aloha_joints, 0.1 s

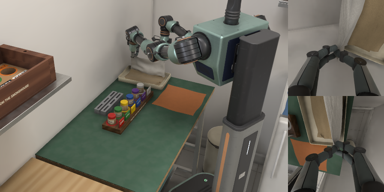R joints 50 -12 56 1 -112 65, 613 -98 135, -12 13 -98, 57 -80 -18, 0, tips 0 -4 142, 12 6 145, -12 4 144. L joints 60 -13 31 11 -63 -47, 764 14 136, 41 -36 -84, -46 71 -53, 0, tips 0 5 142, 12 -4 145, -12 -6 144. Torso joints 757. Base. Camera -873 1196 1106, 67 -52 -54, -60 -80 2
[1.044, -0.233, 0.544, 0.190, -1.104, -0.820, 0.00, 0.000, 0.005, 0.142, 0.012, -0.004, 0.145, -0.012, -0.006, 0.144, 0.872, -0.209, 0.974, 0.019, -1.955, 1.128, 0.00, 0.000, -0.004, 0.142, 0.012, 0.006, 0.145, -0.012, 0.004, 0.144, 0.757, 0.000, 0.000, 0.000]

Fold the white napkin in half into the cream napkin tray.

[1.035, -0.231, 0.542, 0.204, -1.079, -0.819, 0.00, 0.000, -0.010, 0.134, 0.012, 0.008, 0.139, -0.012, 0.006, 0.138, 0.822, -0.215, 1.059, -0.026, -1.933, 1.086, 0.00, 0.000, 0.011, 0.133, 0.012, -0.008, 0.138, -0.012, -0.005, 0.139, 0.757, 0.000, 0.000, 0.000]
